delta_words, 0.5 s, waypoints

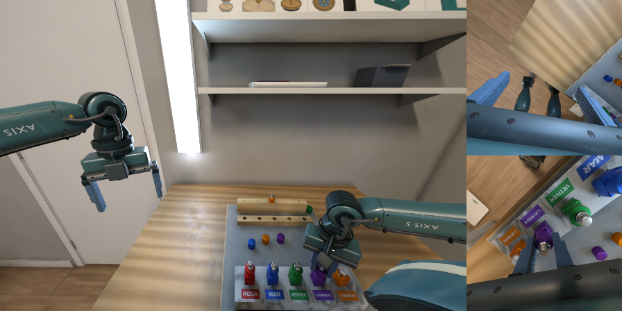R 238 449 264, 0 100 0, -88 0 47, 27. L -246 246 304, 0 100 0, 91 0 41, 110. Base. Camera 550, 0 40 92, 100 0 0

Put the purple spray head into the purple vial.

R near 1 cw 62 close 6 L right 0 B499500500
